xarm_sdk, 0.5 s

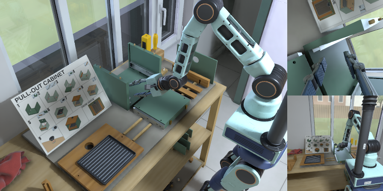R 600 130 122, 81 11 -57, 58 -10 81, 48. Base. Camera -150 958 1119, 47 -56 -68, -77 -64 0
arm.set_servo_cartesian([600.0, 130.1, 122.3, 125.4, -8.3, 91.7])
arm.set_gripper_position(295)
base.move(0.0, 0.0, 0.0)

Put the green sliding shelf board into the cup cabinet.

arm.set_servo_cartesian([594.5, 103.9, 105.0, 139.2, -16.4, 53.5])
